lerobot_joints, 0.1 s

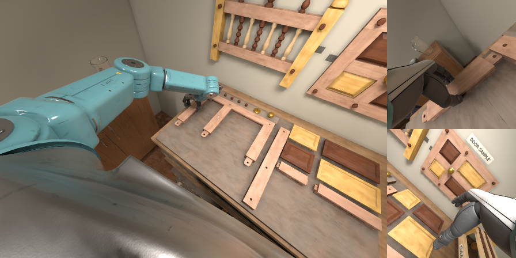R joints 74 90 -62 121 61 -58 45, 471 -423 287, 21 -2 -98, 97 -10 21, 96, tips 15 -12 123, 21 106 124, 4 106 125. L joints 79 28 -100 71 53 -93 131, 548 289 44, 0 -1 -100, -17 -99 0, 39, tips 15 -20 124, 20 -74 125, 4 -74 125. Torso joints 381. Base. Head 30 55. Camera 107 36 567, 50 28 -82, 49 -87 0
{"right_j1.pos": 73.5, "right_j2.pos": 90.0, "right_j3.pos": -62.4, "right_j4.pos": 121.0, "right_j5.pos": 61.1, "right_j6.pos": -57.7, "right_j7.pos": 44.9, "right_grip.pos": 100, "right_thumb_x.pos": 15.0, "right_thumb_y.pos": -12.0, "right_thumb_z.pos": 123.1, "right_index_x.pos": 21.2, "right_index_y.pos": 105.7, "right_index_z.pos": 124.2, "right_middle_x.pos": 4.1, "right_middle_y.pos": 106.3, "right_middle_z.pos": 125.3, "left_j1.pos": 78.7, "left_j2.pos": 27.9, "left_j3.pos": -99.9, "left_j4.pos": 71.4, "left_j5.pos": 52.9, "left_j6.pos": -92.8, "left_j7.pos": 131.2, "left_grip.pos": 40, "left_thumb_x.pos": 15.3, "left_thumb_y.pos": -20.1, "left_thumb_z.pos": 124.3, "left_index_x.pos": 20.3, "left_index_y.pos": -73.7, "left_index_z.pos": 125.5, "left_middle_x.pos": 3.9, "left_middle_y.pos": -74.1, "left_middle_z.pos": 125.1, "t1.pos": 381.4, "forward.pos": 0.0, "left.pos": 0.0, "turn_left.pos": 0.0, "pan.pos": 29.5, "tilt.pos": 55.1}

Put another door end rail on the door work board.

{"right_j1.pos": 73.6, "right_j2.pos": 90.0, "right_j3.pos": -62.4, "right_j4.pos": 121.0, "right_j5.pos": 61.1, "right_j6.pos": -57.7, "right_j7.pos": 44.9, "right_grip.pos": 100, "right_thumb_x.pos": 15.0, "right_thumb_y.pos": -12.0, "right_thumb_z.pos": 123.1, "right_index_x.pos": 21.2, "right_index_y.pos": 105.6, "right_index_z.pos": 124.3, "right_middle_x.pos": 4.0, "right_middle_y.pos": 106.3, "right_middle_z.pos": 125.3, "left_j1.pos": 78.6, "left_j2.pos": 24.8, "left_j3.pos": -99.3, "left_j4.pos": 65.0, "left_j5.pos": 52.9, "left_j6.pos": -91.3, "left_j7.pos": 128.1, "left_grip.pos": 25, "left_thumb_x.pos": 18.3, "left_thumb_y.pos": -52.2, "left_thumb_z.pos": 114.3, "left_index_x.pos": 20.0, "left_index_y.pos": -52.7, "left_index_z.pos": 120.2, "left_middle_x.pos": 4.9, "left_middle_y.pos": -62.4, "left_middle_z.pos": 121.9, "t1.pos": 381.4, "forward.pos": -0.1, "left.pos": -0.1, "turn_left.pos": 0.0, "pan.pos": 29.5, "tilt.pos": 55.1}
